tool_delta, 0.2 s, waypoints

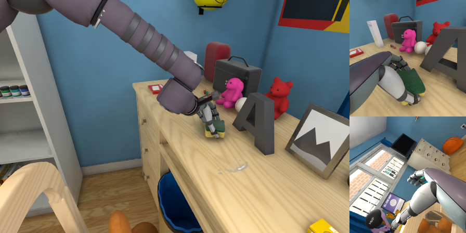R -229 151 -73, 89 -15 43, 44 -1 -90, 114, tips 15 -24 137, 21 109 141, 4 109 141, -13 110 136, -28 111 118. L 155 357 578, 56 83 5, -15 16 -98, 71, tips 16 4 140, 21 -82 141, 4 -82 141, -12 -88 136, -28 -77 121. Camera 1146, 1 49 87, 100 -2 0

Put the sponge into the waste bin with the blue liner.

R500500500500500500500 L539576489500500500485t499496500i500503499m500502499r500500500l500499500
